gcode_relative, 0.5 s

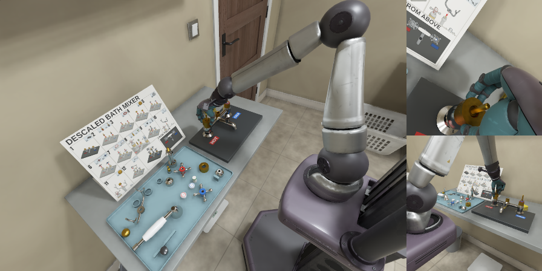R 580 -19 927, -1 0 -100, 100 -2 -1, 33, tips 13 22 124, 24 69 125, 6 71 125, -9 40 58, -21 40 52. Base. Camera 120 470 1504, 50 -50 -71, -76 -65 -9

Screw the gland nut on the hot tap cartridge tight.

G91 G1 X1.6 Y1.0 Z0.7 A0.5 B-0.4 C-57.7 S18.6
M100 (thumb) 1.0 0.1 0.0
M100 (index) -0.9 -1.4 -0.2
M100 (ring) -0.5 2.5 -1.2
M100 (little) -0.4 1.0 -0.9
